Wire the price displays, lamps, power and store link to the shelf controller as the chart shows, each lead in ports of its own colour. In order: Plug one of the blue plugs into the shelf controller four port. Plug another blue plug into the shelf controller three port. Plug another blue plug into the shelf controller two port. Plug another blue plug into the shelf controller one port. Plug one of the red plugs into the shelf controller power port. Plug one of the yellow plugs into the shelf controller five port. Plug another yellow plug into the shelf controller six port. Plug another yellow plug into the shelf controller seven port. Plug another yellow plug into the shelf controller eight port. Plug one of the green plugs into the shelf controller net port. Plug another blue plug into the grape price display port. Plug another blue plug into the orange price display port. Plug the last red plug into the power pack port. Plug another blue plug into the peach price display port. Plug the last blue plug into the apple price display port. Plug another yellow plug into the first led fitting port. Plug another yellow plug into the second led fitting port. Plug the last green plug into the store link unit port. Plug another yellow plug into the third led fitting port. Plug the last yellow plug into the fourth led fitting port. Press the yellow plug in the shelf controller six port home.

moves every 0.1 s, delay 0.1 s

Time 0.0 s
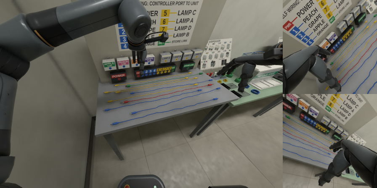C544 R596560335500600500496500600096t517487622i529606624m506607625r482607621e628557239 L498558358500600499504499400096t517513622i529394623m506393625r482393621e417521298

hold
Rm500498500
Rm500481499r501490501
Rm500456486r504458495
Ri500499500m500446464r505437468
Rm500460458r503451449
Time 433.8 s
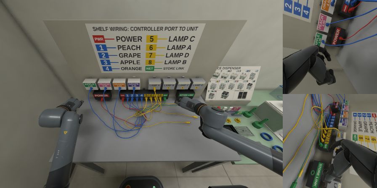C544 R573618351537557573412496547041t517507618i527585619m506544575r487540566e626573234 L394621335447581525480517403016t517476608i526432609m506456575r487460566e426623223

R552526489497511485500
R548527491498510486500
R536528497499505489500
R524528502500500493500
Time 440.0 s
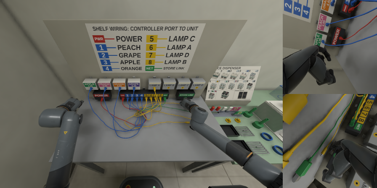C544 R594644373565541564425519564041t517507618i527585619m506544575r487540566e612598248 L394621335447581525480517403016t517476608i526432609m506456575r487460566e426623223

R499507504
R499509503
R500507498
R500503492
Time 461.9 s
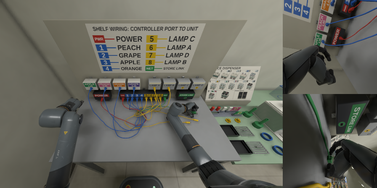C544 R601653356573564475549476584016t516524607i526569609m506544575r487541566e571621260 L394621335447581525480517403016t517476608i526432609m506456575r487460566e427623223

hold
Rt503499501
Rt504499501
hold
Rt505499501
hold
Rt506499502
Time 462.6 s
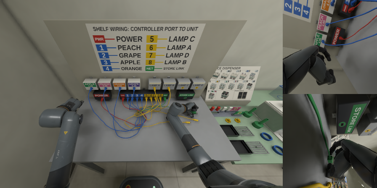C544 R601654356573564475549477584015t515524607i526569609m506544575r487541566e571621261 L394621335447581525480517403016t517476608i526432609m506456575r487460566e427623224

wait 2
R501504500t504502501i500497500
Rt502504500i500495500
Ri500495500
Rt501504500i499495500
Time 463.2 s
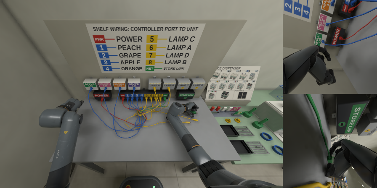C544 R601653356573564475549477584011t516526607i526565609m506544575r487541566e571621261 L394621335447581525480517403016t517476608i526432609m506456575r487460566e427623224

Ri500495500
Rt502502500i500495500
Rt502502500i500495500
Rt501503500i499495500
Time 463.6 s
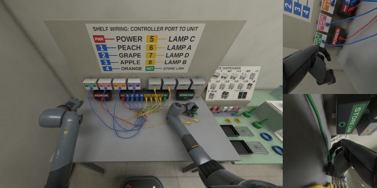C544 R601654356573564475549476584006t516530607i525561609m506544575r487541566e571621260 L394621335447581525480517403016t517476608i526432609m506456575r487460566e427623223

Rt501503500i500494499
Rt501502499i500496498
Rt502510495i499489493m500500498r500500498
Rt503517491i499483488m500500497r500500497
Rt503519490i498482487m500500497r500500497
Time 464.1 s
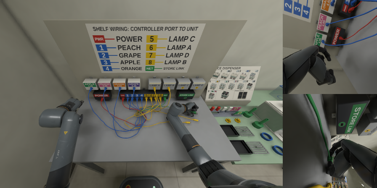C544 R601654356573564475549476584003t517531607i525559609m506544573r487541565e571621260 L394621335447581525480517403016t517476608i526432609m506456575r487460566e427623223

R500500499t503520490i498480487m500500497r500500497
R500496499m500500497r500500497
R500492499m500500497r500500497
R500490499t504516492i499483489m500500497r500500497
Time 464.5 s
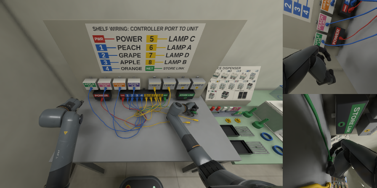C544 R601652356572564475550477584003t516532607i525558609m506544569r487541561e571621260 L394621335447581525480517403016t517476608i526432609m506456575r487460566e426623223

R500493500t503512495i499487493m500500497
R500497500t502509496i499490494m500500497r500501497
Rm500500497
Rm500500497
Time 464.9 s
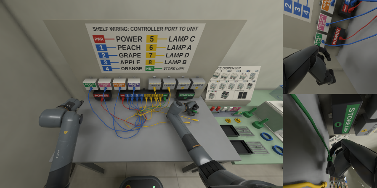C544 R601650356572564475550477584003t516532607i525558610m506544566r487541558e571621260 L394621335447581525480517403016t517476608i526432609m506456575r487460566e427623223

Rm500501498r500501499
hold
hold
R500492500
R500483500
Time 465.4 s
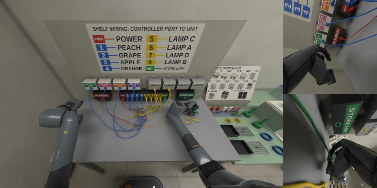C544 R601650356572564475550477584003t516532607i525558610m506545563r486542556e571621260 L394621335447581525480517403016t517476608i526432609m506456575r487460566e427623223

R500472500500499500500
R500465500499498501500
R499468500497494503500i499489494e507498499
R498476500495490505500t503512495i499487492e508499496
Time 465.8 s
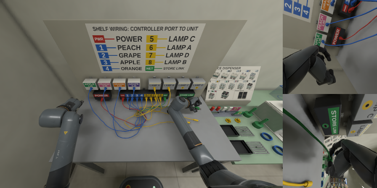C544 R601637356572565477547478585003t516532607i525558610m506545563r486542556e572620260 L394621335447581525480517403016t517476608i526432609m506456575r487460566e427623223

R497486501493486508500t503514493i499485490e507500493
R496494502491482511500t504516492i499484489
R495498502490479512500t504518491i499482488
R495500502490478512500t504520490i498480486
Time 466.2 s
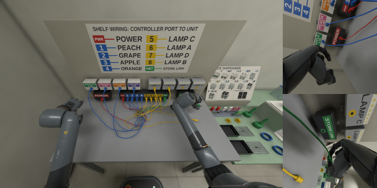C544 R599632357567572485527495596003t516532607i525558609m506545563r486542556e575620258 L394621335447581525480517403016t517476608i526432609m506456575r487460566e427623223

R496501502491478512500
R496501502492478511500
R495501502493478510500
R495500502495478509500
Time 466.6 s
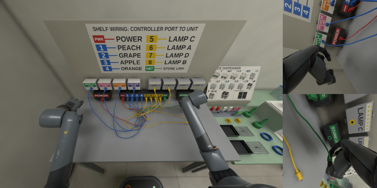C544 R596633358558582495493511599003t516532607i525558610m506545563r486542556e579620255 L394621335447581525480517403016t517476608i526432609m506456575r487460566e427623223

R496500501498477508500
R496501501501477506500
R496501501503477505500
R496502500505477504500
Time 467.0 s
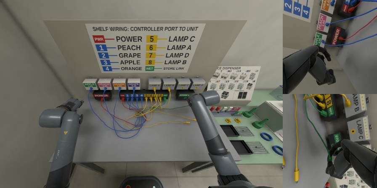C544 R594634360548587512458511590003t516532607i525558610m506545563r486542556e585618252 L394621335447581525480517403016t517476608i526432609m506456575r487460566e427623223

R496502500508477503500
R497502500510477502500
R497503500512477501500
R497503500514477501500
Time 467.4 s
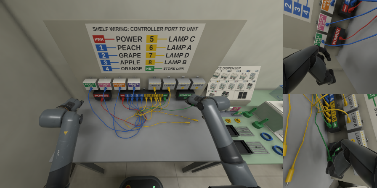C544 R592634361536585538428499570003t516532607i525558610m506545563r486542556e591616244 L394621335447581525480517403016t517476608i526432609m506456575r487460566e427623223

R498503500515477502500
R498504500514477502500e515490488
R498505502513478501500e512492496
R499506505512480501500e508494504
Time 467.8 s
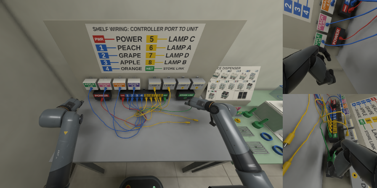C544 R590635362516575565409485539003t516532607i525558610m506545563r486542556e598613237 L394621335447581525480517403016t517476608i526432609m506456575r487460566e427623223

R500507510510483501500
R499509515507488501500
R499510520504493501500t504518491i499482487
R499511523502496501500t503514493i499486490m500500499r500501499
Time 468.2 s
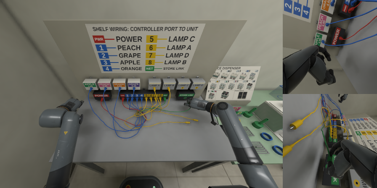C544 R589638366500566575404480517003t516532607i525558610m506545563r486542556e600611241 L394621335447581525480517403016t517476608i526432609m506456575r487460566e426623223

R500509520t502509496i499490493
R500507513t502510496i499489493
R500504505t502509496i499490494
Rm500500501r500500501
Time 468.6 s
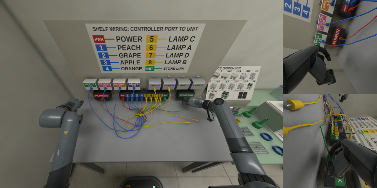C544 R588642375496564577403479513003t516531607i525558609m506545562r486543555e598611251 L394621335447581525480517403016t517476608i526432609m506456575r487460566e427623223

hold
hold
hold
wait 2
R500500504498499500500
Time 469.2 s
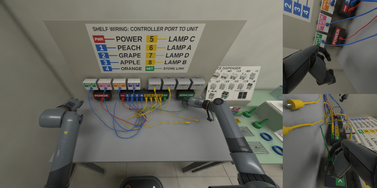C544 R588642375497564577403479513003t516531607i525558609m506545563r486543556e598611251 L394621335447581525480517403016t517476608i526432609m506456575r487460566e427623223

R499500507497498499500
R499500507
R500500505499500500500
R500499505
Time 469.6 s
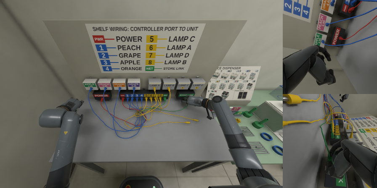C544 R588643377496566575403480512003t516531607i525558609m506545563r486543556e598610254 L394621335447581525480517403016t517476608i526432609m506456575r487460566e427623223

R500499505
R500500504
R499500504
Rt502510496i499489493
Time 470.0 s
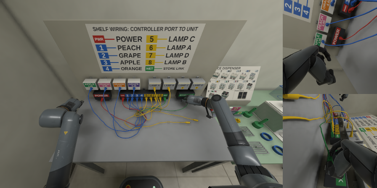C544 R588643379496567574403480512003t516531607i525558609m506545563r486543556e598609257 L394621335447581525480517403016t517476608i526432609m506456575r487460566e427623223

R500500503t502512495i499488492
Rt503514494i499486491
Rt503517492i499484489
Rt503518492i498482488
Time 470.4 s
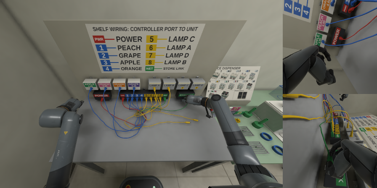C544 R588643380496567574403480512003t517531607i525558609m506545563r486543556e598609257 L394621335447581525480517403016t517476608i526432609m506456575r487460566e427623223

Rt504520490i499481486
hold
hold
R501500503501500500500
R501500505502500500500
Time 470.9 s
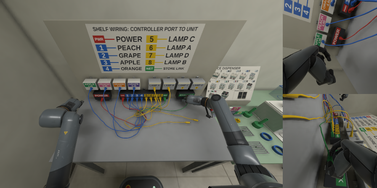C544 R588643380496567574403480512003t517531607i525558609m506545563r486543556e598609257 L394621335447581525480517403016t517476608i526432609m506456575r487460566e427623223

R501499507503500500500
R502499509
R502499511 L500500501
R502499512501501500500
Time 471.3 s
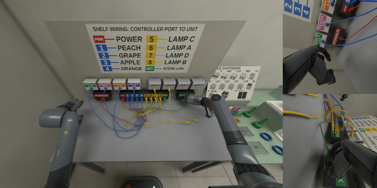C544 R588643381495565576403480511003t517531607i525558609m506545563r486543556e597609258 L394621335447581525480517403016t517476608i526432609m506456575r487460566e427623224

R502499511
hold
hold
L500501501
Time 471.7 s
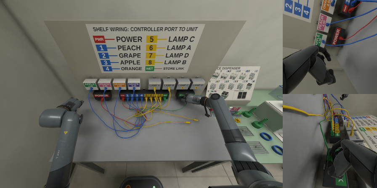C544 R588643383495565576403480512003t517531607i525558609m506545563r486543556e597609260 L394621335447581525480517404016t517476608i526432609m506456575r487460566e427623224

hold
hold
hold
R502499503
R502499500
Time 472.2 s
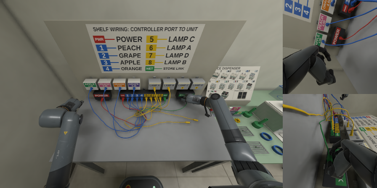C544 R588643383496565576403480512003t517531607i525558609m506545563r486543556e597609260 L394621335447581525480517404016t517476608i526432609m506456575r487460566e427623224

R502499499
R502499498
hold
Rt503518492i499482488
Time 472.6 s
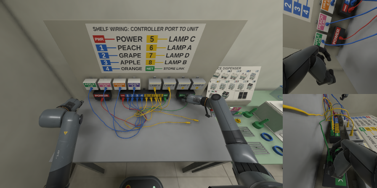C544 R588642382496564576403480512003t517531607i525558609m506545563r486543556e597609258 L394621335447581525480517403016t517476608i526432609m506456575r487460566e427623223

Rt503520490i498481486
hold
Rt504518491i499482487
hold
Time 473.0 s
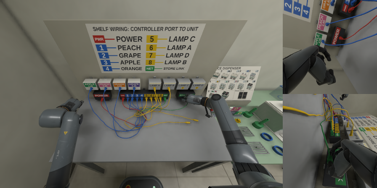C544 R588642381496564576403480512003t516532607i525558609m506545563r486543556e597609258 L394621335447581525480517403016t517476608i526432609m506456575r487460566e427623223

Rt504519490i498481486
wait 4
R500499499
R500499497
hold
hold
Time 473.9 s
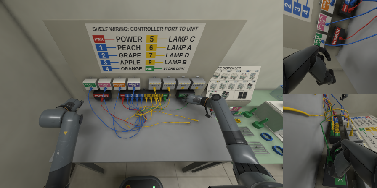C544 R588642381496564577403480512003t515532607i525558609m506545563r486543556e597609258 L394621335447581525480517403016t517476608i526432609m506456575r487460566e427623223

L500499499
hold
hold
hold
hold
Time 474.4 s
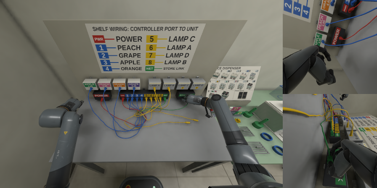C544 R588642381496564577403479512003t515532607i525557609m506545563r486543556e597609258 L394621335447581525480517403016t517476608i526432609m506456575r487460566e427623223

hold
R500500501
R500500503
R500499505t505518491i499483488 L500500500
R500499507t505520490i498481486
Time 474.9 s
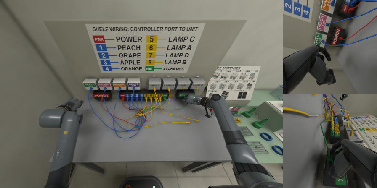C544 R588642381496564576403479512003t515532607i525557609m506545563r486543556e597609259 L394621335447581525480517403016t517476608i526432609m506456575r487460566e427623223

R500499509
R500499510 L500500501
hold
hold
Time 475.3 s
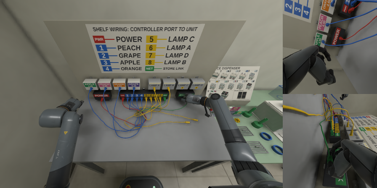C544 R588642383496565576403480512003t516532607i525557609m506545563r486543556e597609261 L394621335447581525480517404016t517476608i526432609m506456575r487460566e427623224

R501500508
L500501501
hold
hold
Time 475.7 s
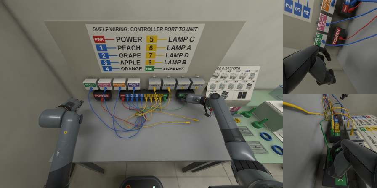C544 R588642384496564577403480512003t516532607i525557609m506545563r486543556e597609261 L394621335447581525480517404016t517476608i526432609m506456575r487460566e427623224

hold
R500500503 L500501502
R499500501
R500500499 L501501502
R500500498 L500500501
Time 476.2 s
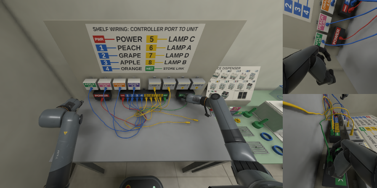C544 R588642383496564577403480512003t516531607i525557609m506545563r486543556e597609260 L394621335447581525480517403016t517476608i526432609m506456575r487460566e426623223

Rt505518491i499483488
Rt504514493i499486491
hold
R499500499t505516492i499484489
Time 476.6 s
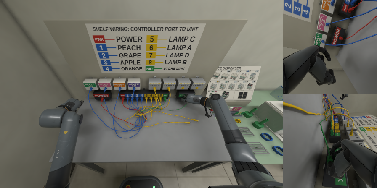C544 R588642382496564577403479512003t516531608i525557609m506545563r486543556e597609259 L394621335447581525480517403016t517476608i526432609m506456575r487460566e426623223

Rt505518491i499483488
Rt505516492i499484489
Rt505518491i499483488
Rt505520489i499481486
Rt504516492i499485490
Rt501506498i499494497
R500500500t500499500i500501500
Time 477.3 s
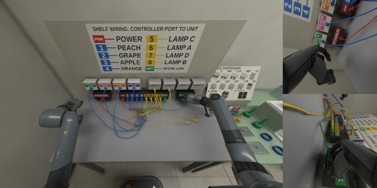C544 R588642382496564577403480512003t516532608i525557609m506545563r486543556e597609259 L394621335447581525480517403016t517476608i526432609m506456575r487460566e426623223

Rt500498500
R500499500t500498500i500502500
R500497498t500498500i500502500
R500494495t501495500i501507499m500500502r500499502
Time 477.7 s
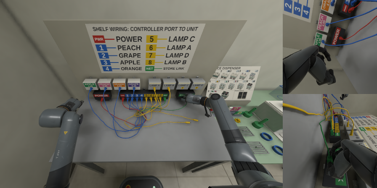C544 R588642382496564576403479512006t515529608i525559610m506545563r486543556e597609259 L394621335447581525480517403016t517476608i526432609m506456575r487460566e426623223

R500488490t501493500i501509499m500499506r500498505
R500483485t502496500m500500506r500497506
R500476479t501499500m500500506r500498506
R500472473m500500505r500499505
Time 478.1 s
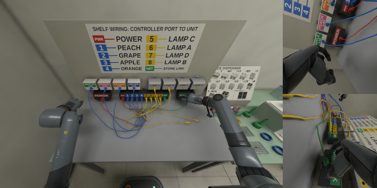C544 R588639379496564577403480512015t516524608i526567609m506544567r487542560e599609254 L394621335447581525480517403016t517476608i526432609m506456575r487460566e426623223

R499474468499504501500m500499505
R497479467499509502500r500500502
R496489474498516504500
R495498481496522505500
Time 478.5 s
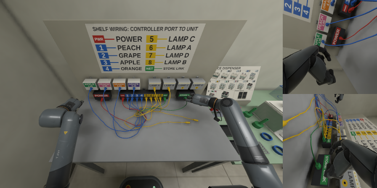C544 R588627367499565576404479517016t517524608i526569609m506544574r487540566e602609239 L394621335447581525480517403016t517476608i526432609m506456575r487460566e426623223

R493503485496524505500
R493503486497525505500e461522480
R495502486497526505500e449526486
R495502486497526505500e442524492
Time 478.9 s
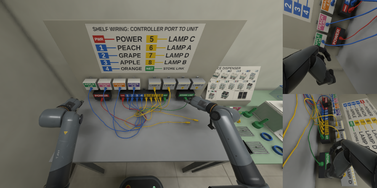C544 R586627357521570568419474552016t517524608i526569609m506544575r487540566e591616227 L394621335447581525480517403016t517476608i526432609m506456575r487460566e426623223

R495503485496526505500e442518496 L500500500
R495503486496526505500e451511497
R495503487496526505500e461507498
R495504486495525504500e467504500
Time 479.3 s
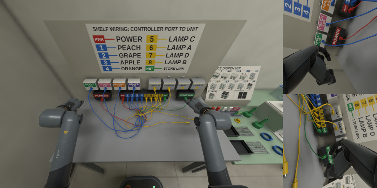C544 R585627350539576552448472580016t517524608i526569609m506544575r487540566e569624224 L394621335447581525480517403016t517476608i526432609m506456575r487460566e427623223

R495504486495525504500e472502502
R495504487496526505500e478501504
R495504487496526505500e486502506
R495504487495525505500e493502509
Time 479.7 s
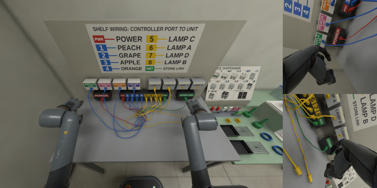C544 R584629343550582530484475596016t517524608i526569609m506544575r487540566e557625224 L394621335447581525480517403016t517476608i526432609m506456575r487460566e427623223

R495504487495524505500e499502512
R496504488496524504500e504502514
R498504491496519503500e508501514
R498502494497512503500e510500511
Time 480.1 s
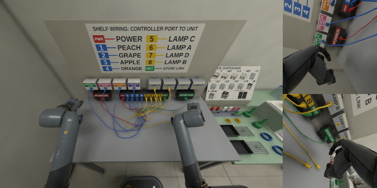C544 R582630336550586506523480595016t517524608i526569609m506544575r487540566e555625228 L394621335447581525480517403016t517476608i526432609m506456575r487460566e426623223

Re507500506
R499501499499501500500
R500501500
hold
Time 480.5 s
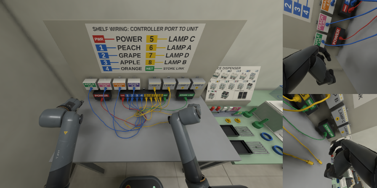C544 R581630334549587499533483593016t517524608i526569609m506544575r487540566e558626231 L394621335447581525480517403016t517476608i526432609m506456575r487460566e426623223

hold
hold
hold
R500506500499500497500e511499498
R499515501499500492500e524498497
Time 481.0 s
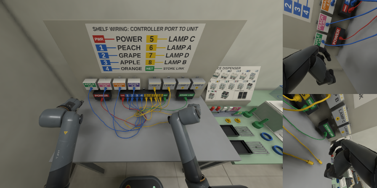C544 R582630334549587498533483593016t517524608i526569609m506544575r487540566e558626231 L394621335447581525480517403016t517476608i526432609m506456575r487460566e426623223

R499527501498500486500e533496496
R500535501497500481500e529496498
R500537501498500482500e512498499
R499533502498499486500
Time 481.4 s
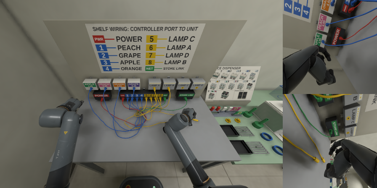C544 R582643334568573496529479593016t517524608i526569609m506544575r487540566e570624230 L394621335447581525480517403016t517476608i526432609m506456575r487460566e426623223

R499526501498499491500
R500520500500500496500
R501513500500500499500
R500507500
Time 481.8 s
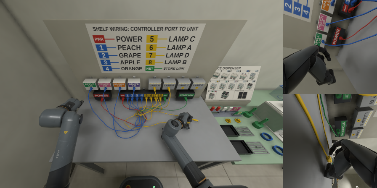C544 R582652335576564495526476594016t517524608i526569609m506544575r487540566e571624231 L394621335447581525480517403016t517476608i526432609m506456575r487460566e427623223

R500504500500500500500
hold
Rt503499501
Rt504499501
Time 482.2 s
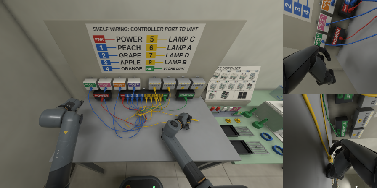C544 R582654335577564495525476594015t515524607i526569609m506544575r487540566e571624231 L394621335447581525480517403016t517476608i526432609m506456575r487460566e427623223

hold
Rt505499501
hold
hold
